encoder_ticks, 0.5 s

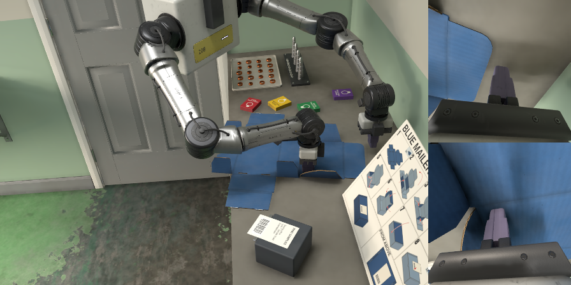R joints 56 23 -71 84 58 -90 26, 547 -105 835, 0 0 -100, -49 87 0, 0. L joints 78 9 -102 47 91 -73 -12, 666 95 863, -1 0 -100, 77 63 0, 0. Torso joints 359. Base. Camera 1118 -1065 1776, -58 56 -59, 75 66 -11
2680,2314,1239,3002,2712,1024,2343,0,2939,2153,889,2579,3083,1221,1910,0,359,0,0,2048

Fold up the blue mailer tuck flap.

2675,2312,1236,2995,2707,1033,2341,0,2913,2136,894,2539,3071,1239,1776,0,358,0,0,2048
